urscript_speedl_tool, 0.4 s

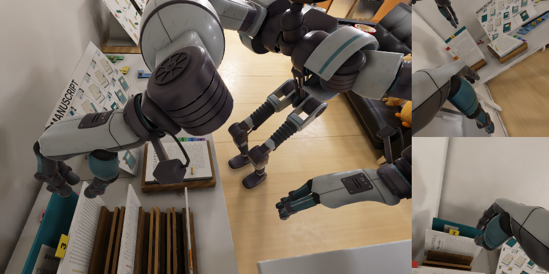R -185 317 140, -32 93 -19, -95 -30 10, 15, tips 21 40 153, 30 76 154, 6 76 154. L 298 458 174, 0 100 0, 99 0 12, 119, tips 22 14 152, 30 -130 154, 6 -130 154. Base. Camera 614, 6 77 64, 100 -8 0

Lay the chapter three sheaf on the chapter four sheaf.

speedl(in_tool([0.097, 0.013, 0.095, -0.14, -0.06, -0.35]), a=5) # right
rq_move(222) # right
set_thumb([0.000, 0.000, 0.000]) # right
set_index([0.000, 0.000, 0.000]) # right
set_middle([0.000, 0.000, 0.000]) # right
speedl(in_tool([0.000, 0.000, 0.000, 0.00, 0.00, 0.00]), a=5) # left
rq_move(0) # left
set_thumb([0.000, 0.000, 0.000]) # left
set_index([0.000, 0.000, 0.000]) # left
set_middle([0.000, 0.000, 0.000]) # left
set_base([0.000, 0.000, 0.000])
